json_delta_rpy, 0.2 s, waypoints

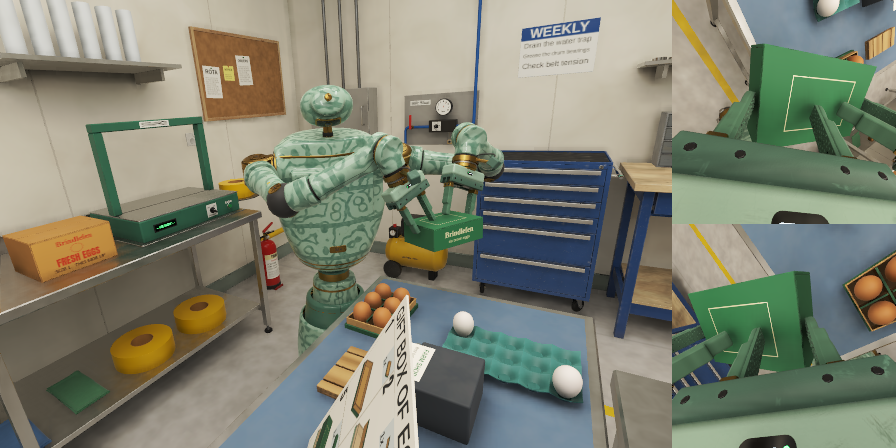R 498 170 206, 12 44 -89, 38 -85 -37, 50. L 460 283 207, 34 -30 -89, 19 -91 37, 67. Base. Camera 1326 -177 501, -94 14 -31, 17 98 -6

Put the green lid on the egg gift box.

{"right": {"position": {"x": -2.1, "y": 2.6, "z": 0.2}, "rotation": {"roll": 0.3, "pitch": 0.0, "yaw": 0.0}, "grip": 0.44}, "left": {"position": {"x": -0.8, "y": -2.7, "z": 1.1}, "rotation": {"roll": -0.7, "pitch": -0.1, "yaw": -0.3}, "grip": 0.60}, "base": {"forward": 2.6, "left": -7.4, "turn_left": 0.6}}
